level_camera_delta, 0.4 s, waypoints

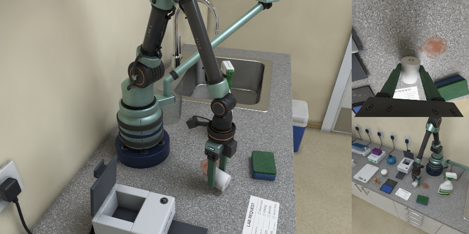R 105 590 588, 0 100 0, 61 0 79, 47. Camera 633, -1 55 83, 100 1 0

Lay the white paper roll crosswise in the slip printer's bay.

R437423463504553505495
